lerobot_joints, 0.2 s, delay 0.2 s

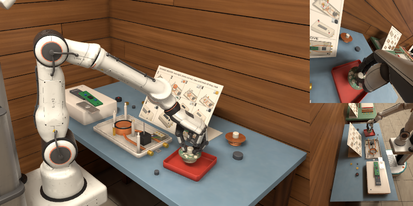R joints 24 -4 128 -38 29 38, 513 -232 83, 0 1 -100, 70 -71 -1, 17, tips 22 47 176, 34 86 178, 9 86 178, -15 61 79, -31 59 72. Torso joints 441. Base. Camera -384 -929 787, 64 65 -41, 72 -70 2
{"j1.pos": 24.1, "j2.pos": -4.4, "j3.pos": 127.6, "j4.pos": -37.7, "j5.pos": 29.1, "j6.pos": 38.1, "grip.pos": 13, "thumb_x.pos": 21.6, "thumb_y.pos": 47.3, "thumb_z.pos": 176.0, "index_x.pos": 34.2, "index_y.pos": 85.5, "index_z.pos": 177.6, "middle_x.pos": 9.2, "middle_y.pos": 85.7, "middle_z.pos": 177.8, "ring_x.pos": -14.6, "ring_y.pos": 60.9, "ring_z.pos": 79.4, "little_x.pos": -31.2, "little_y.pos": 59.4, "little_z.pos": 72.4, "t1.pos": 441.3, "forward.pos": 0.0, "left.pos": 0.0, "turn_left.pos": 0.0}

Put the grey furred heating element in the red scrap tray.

{"j1.pos": 24.1, "j2.pos": -3.7, "j3.pos": 128.4, "j4.pos": -39.1, "j5.pos": 27.5, "j6.pos": 40.4, "grip.pos": 2, "thumb_x.pos": 24.5, "thumb_y.pos": 79.7, "thumb_z.pos": 163.2, "index_x.pos": 31.0, "index_y.pos": 69.6, "index_z.pos": 171.6, "middle_x.pos": 8.3, "middle_y.pos": 69.5, "middle_z.pos": 170.6, "ring_x.pos": -15.0, "ring_y.pos": 61.4, "ring_z.pos": 79.0, "little_x.pos": -30.3, "little_y.pos": 58.6, "little_z.pos": 72.4, "t1.pos": 441.4, "forward.pos": 0.0, "left.pos": 0.0, "turn_left.pos": 0.0}
